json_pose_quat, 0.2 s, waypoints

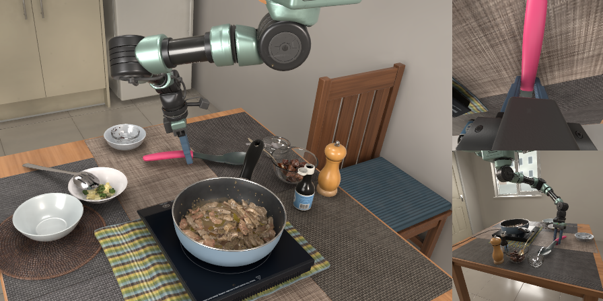R 410 10 26, -10 -24 -97, 92 -38 0, 27. Camera -597 523 757, 72 -46 -53, -50 -86 7
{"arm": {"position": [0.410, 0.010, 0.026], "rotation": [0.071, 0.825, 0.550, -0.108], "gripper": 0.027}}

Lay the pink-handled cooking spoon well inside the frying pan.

{"arm": {"position": [0.414, 0.022, 0.031], "gripper": 0.001}}
